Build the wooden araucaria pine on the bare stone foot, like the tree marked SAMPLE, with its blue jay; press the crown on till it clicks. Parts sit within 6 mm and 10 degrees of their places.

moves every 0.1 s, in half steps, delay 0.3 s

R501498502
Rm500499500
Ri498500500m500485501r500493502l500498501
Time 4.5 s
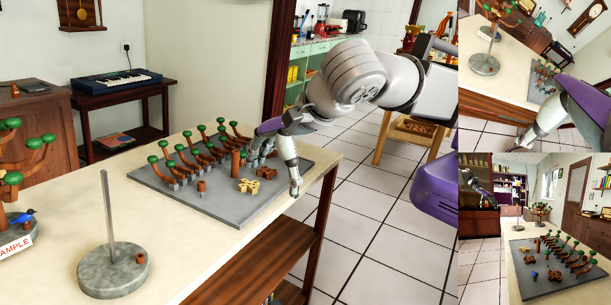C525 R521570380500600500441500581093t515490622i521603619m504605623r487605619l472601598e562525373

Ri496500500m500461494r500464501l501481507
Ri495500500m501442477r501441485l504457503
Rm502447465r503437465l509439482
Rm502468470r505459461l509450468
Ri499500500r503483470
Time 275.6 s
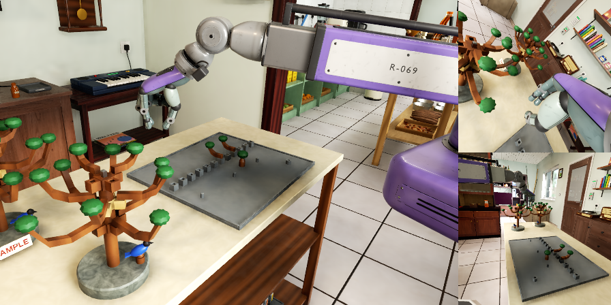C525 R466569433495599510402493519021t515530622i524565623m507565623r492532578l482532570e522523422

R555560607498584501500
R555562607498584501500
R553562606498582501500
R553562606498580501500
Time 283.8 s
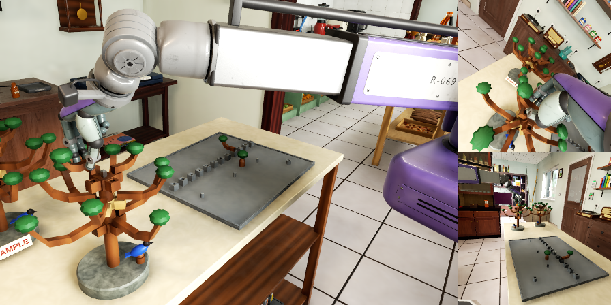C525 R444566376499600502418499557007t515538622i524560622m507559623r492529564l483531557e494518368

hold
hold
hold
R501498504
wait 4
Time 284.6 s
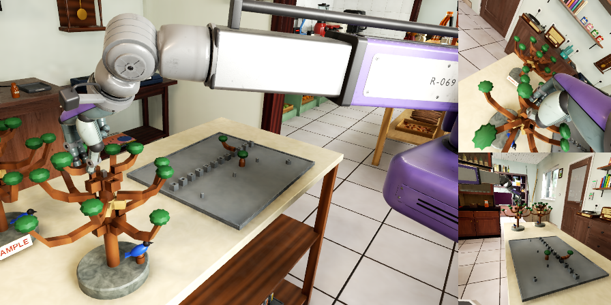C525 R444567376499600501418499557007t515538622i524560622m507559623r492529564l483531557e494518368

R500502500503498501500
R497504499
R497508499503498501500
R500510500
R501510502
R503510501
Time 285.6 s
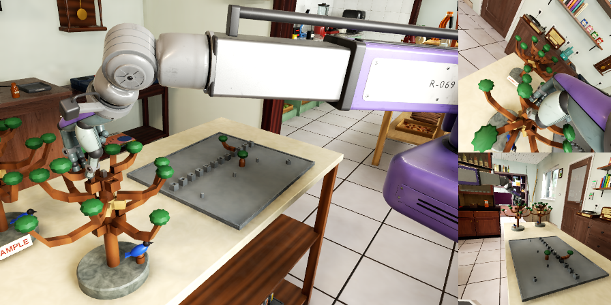C525 R443570376499600503417498556007t515538622i524560622m507559623r492529564l483531557e494521367

R503508501
R503508501500498500500
hold
hold
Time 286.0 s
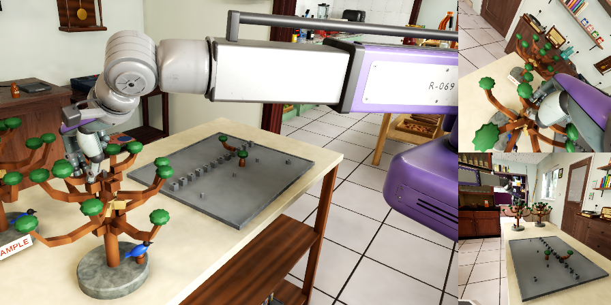C525 R443572376499600503417498556007t515538622i524560622m507559623r492529564l483531557e494523367

hold
Rt501512496i499495499m499492497r500500499
Rt500504499i500498500m500497499l501500500
Rt500499500i500500499m500501500r499500500l499500500
Ri500501500r499500500l499500500
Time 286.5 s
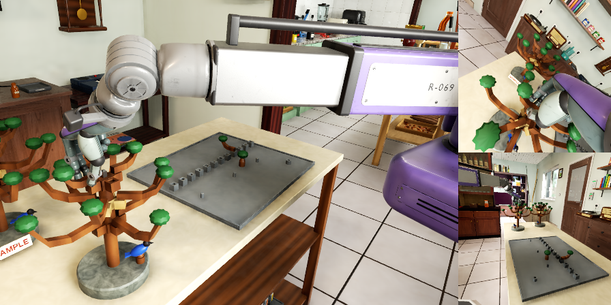C525 R443573376499600503417498555007t515538622i524560622m507559623r492529564l483531557e494524368

Ri500502500m500501500r500500499l500500501
Rt500500499i500503500r501500500l501500500
Rt500497500i500504500m500503500
Rt500496500i500503500m500504500
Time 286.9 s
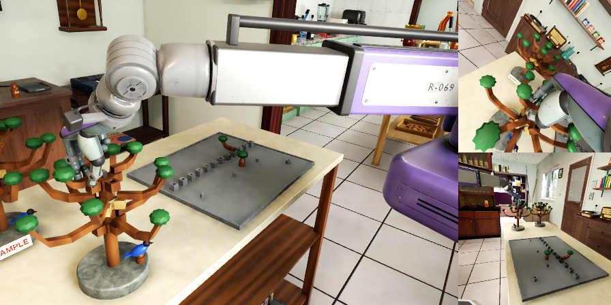C525 R443573376499600503417498555011t515536622i524561623m507561623r492529564l482531556e494524368

Rm500504499r500500501l500500501
Rt500496500r499501505l500499505
Rr499501506l500501510
Rl500500506
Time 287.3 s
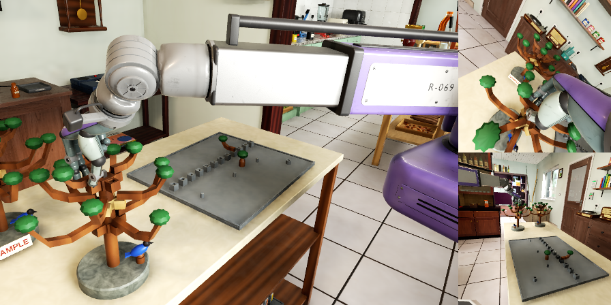C525 R443573376499600503417498555016t515533622i524565623m507564624r493529564l483531556e494524368

Ri500499500m500499500r500500506l500500506
R501494502r500500505l500500505
R501490502
R503480501r500501503
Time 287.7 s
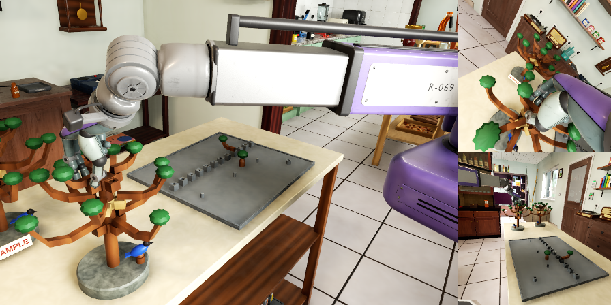C525 R443573376499600503417498555020t515530622i524565623m507566623r492530572l482531564e494524368

R504470505500502500500l500501502
R512454519500506500500
R522442541499514498500r499501501l500502503
R533440565497520499500l500501502
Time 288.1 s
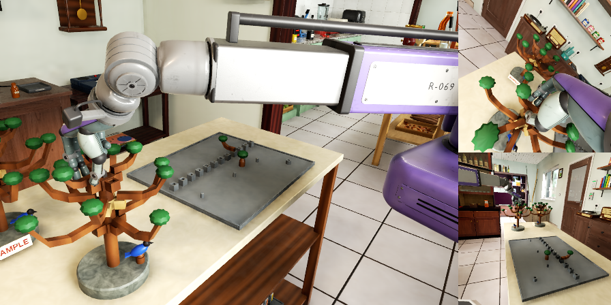C525 R443570376499600503417498556020t515530622i524565623m507565623r492530576l482531568e494521368

R537444582497526499500
R543456597497530499500
R546470605499532496500
R553488613499534498500
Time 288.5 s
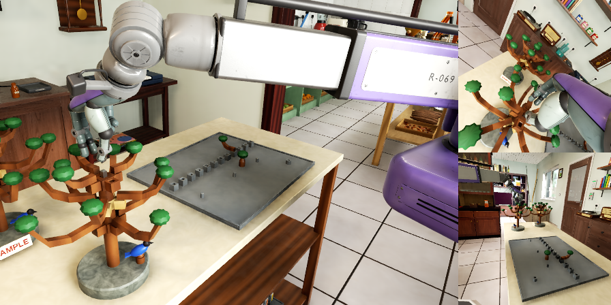C525 R448560384500600502423499563020t515530622i524565623m507565623r491531578l482532570e497512375

R554504616499536498500
R558520621501538497500
R560534625501540497500
R563544628502540499500
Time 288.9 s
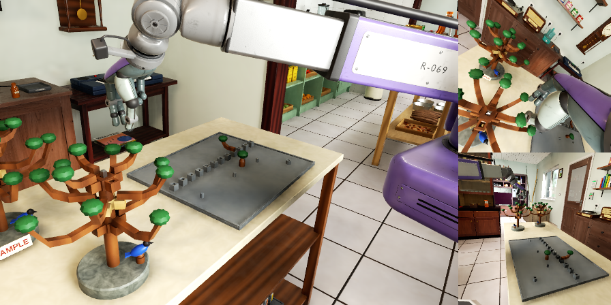C525 R456556404501600500438500578020t515530622i524565623m507565623r491531578l481532570e502509389

R563550628502540499500
R564558630502540499500
R563560628502540499500
R565562627502540499500
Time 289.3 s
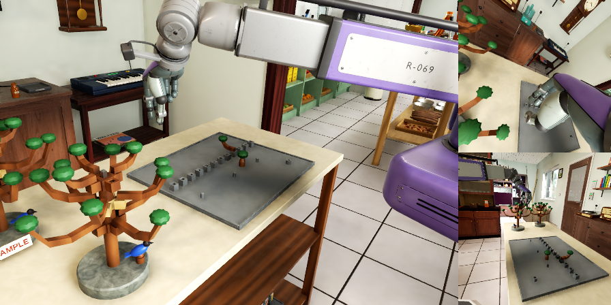C525 R469564431501600499463501593020t515530622i524565623m507565623r491531578l481532570e507515405

R566564629502540499500
R563566628502540499500
R562568626502540499500
R562568626502540499500
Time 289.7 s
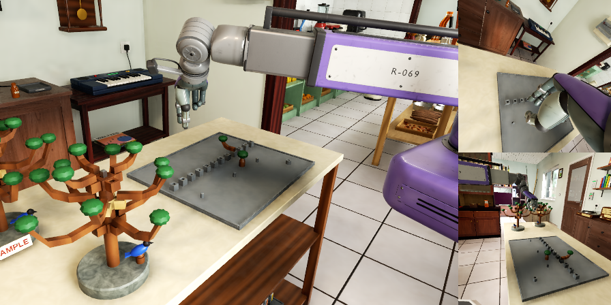C525 R479574453501600499485501599020t515530622i524565623m507565623r491531578l481532570e512525423

R561566627502538499500
R560566625502538499500
R557568624502538499500
R556566620503536501500
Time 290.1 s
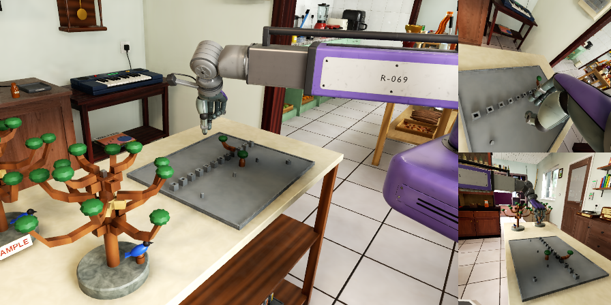C525 R491587477501600499512501599020t515530622i524565623m507565623r491531578l481532570e515536443

R552564615503536501500
R547560608502532499500
R539558603502530499500
R531554593502526499500
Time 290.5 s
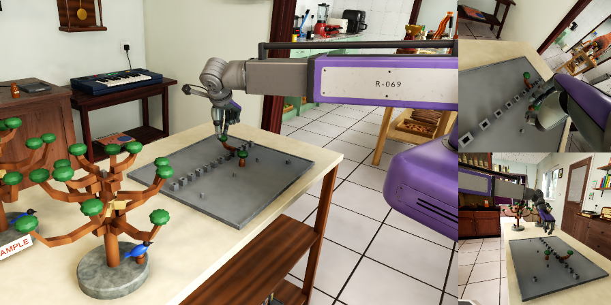C525 R502601503500600499538501593020t515530622i524565623m507565623r491531578l481532570e517547463

R522548581502522499500
R515542563500516500500
R507532542501510502500
R502518523
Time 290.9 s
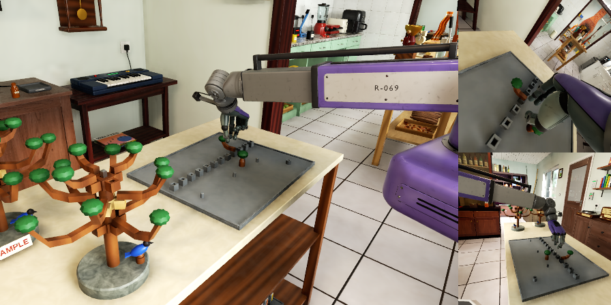C525 R508612521501600499554500584020t515530622i524565623m507565623r491531578l481532570e516556481

hold
hold
hold
hold
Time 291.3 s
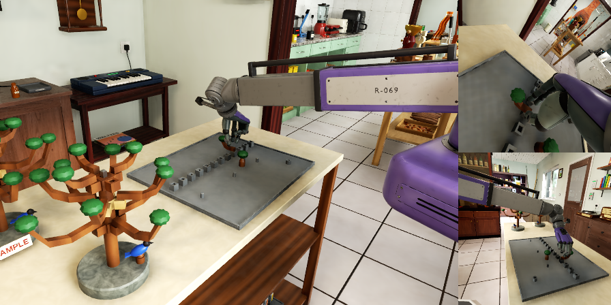C525 R508616527500600499557500582020t515530622i524565623m507565623r491531578l481532570e515560487

hold
R504498499
R503498497
hold
R502498499
hold
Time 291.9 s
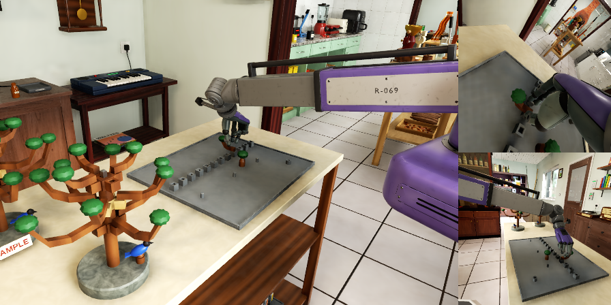C525 R509616527500600500557500582020t515530622i524565623m507565623r491531578l481532570e515560487

hold
R502504499
R504510500500502500500
R504518500
R504520500
R502518499
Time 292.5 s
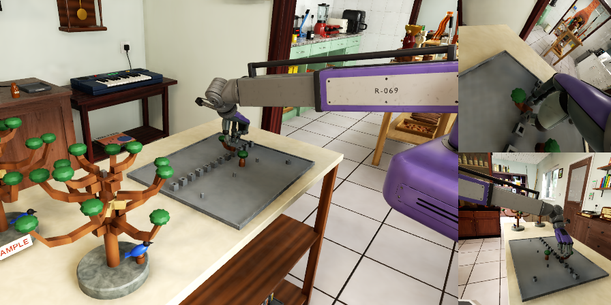C525 R509617526500600499557500582020t515530622i524565623m507565623r491531578l481532570e515561487

R502512499
hold
hold
Rt500501500i500499500m500499500
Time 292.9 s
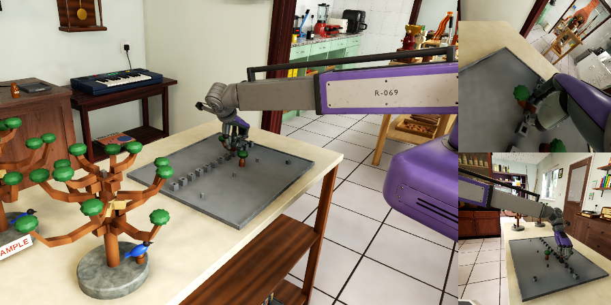C525 R509621527500600500558500581020t515530622i524565623m507565623r491531578l481532570e515565487

Rt500504500i500496499m500496500
R502500499
Rt500504500m500496500
Rt500504500i500499500m500495500
Ri500500501
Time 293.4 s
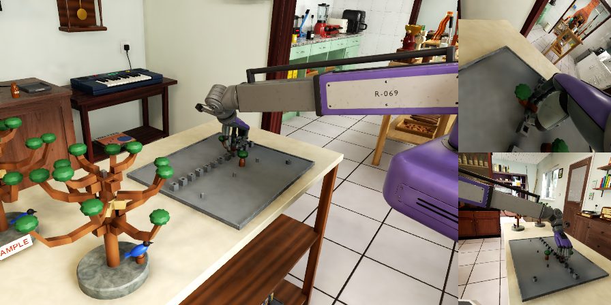C525 R509622527500600499558500581016t515532622i524562622m507563623r491531578l481532570e515565487

Rt500501500m499500500
Rt500499500i500499500m500501500
Ri500497500
Rt500499500i500496499
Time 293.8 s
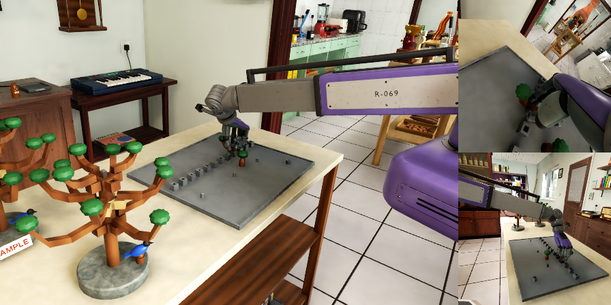C525 R509622526500600499558500581010t515535622i524561622m507559623r491531578l481532570e515565487

hold
Rt500505499i499500500m500497499
Rt501512496i499497499m499494497r500499497l501500498
Rt502518493i498494498m499491496r501499496l502499496
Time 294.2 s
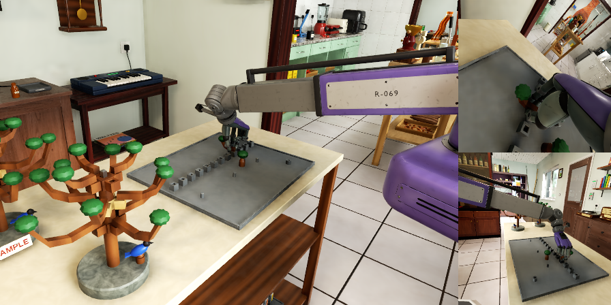C525 R509622526500600499558500581011t515534622i524559622m507561623r491531578l481532570e515565487

Rt502517493i498491498m499490496
Rr500499496l502500496
Rr500499496l502500496
Rr500499496
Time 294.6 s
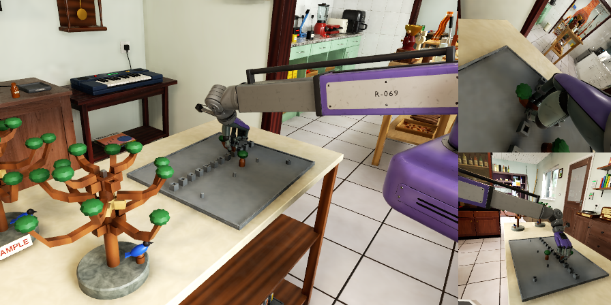C525 R509622526500600499558500581007t515537621i523559622m506559623r492530576l482531568e515565487

Rr500499496l501499496
Rr500499496l500499496
R502494499
R502488499t501516494m500492496r500499496l500500497
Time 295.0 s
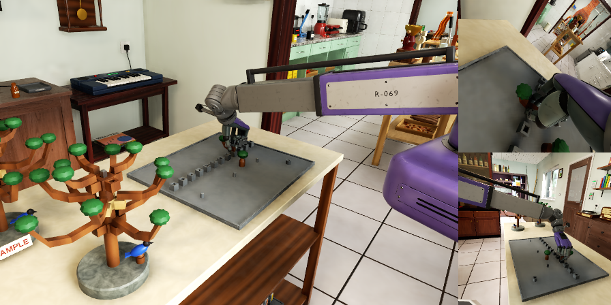C525 R509622527500600500558500581007t515536621i523558622m506558623r492529572l484531562e515565487

R502476499r500499496
R502466499
R500454487500492500500r500500497l500501499
R494444466500480500500
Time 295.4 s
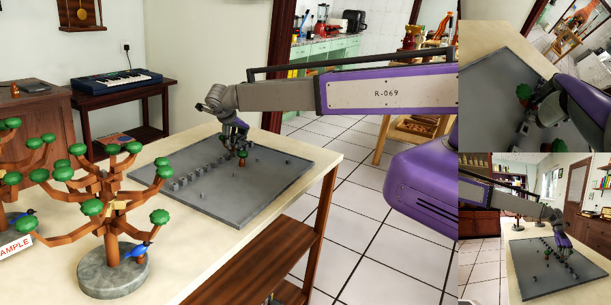C525 R509620527500600499558500581007t515536622i523558622m507558623r492528567l483530558e515564487

R487440438500466500500
R480438418498454501500r500501498
R477442404498446501500
R474444392498438501500
